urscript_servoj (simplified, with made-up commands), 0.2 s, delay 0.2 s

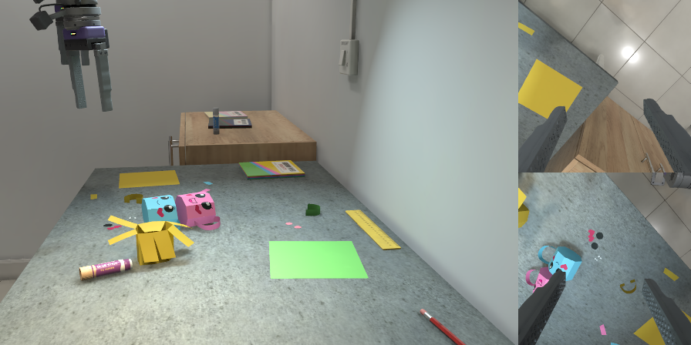R joints 39 -9 94 6 80 -34, 276 -408 239, 5 -3 -100, 8 100 -2, 80. L joints -24 24 71 -4 81 24, 487 -43 304, 0 0 -100, 0 100 0, 80. Torso joints 248. Camera -308 -1241 354, 77 58 -25, 60 -80 0
right: servoj([0.6750, -0.1623, 1.6336, 0.1128, 1.3896, -0.6013])
right: rq_move(0)
left: servoj([-0.4215, 0.4136, 1.2324, -0.0676, 1.4202, 0.4265])
left: rq_move(0)
set_torso([0.248])

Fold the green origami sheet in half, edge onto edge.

right: servoj([0.8183, 0.0342, 1.8005, 0.1569, 1.2774, -0.5449])
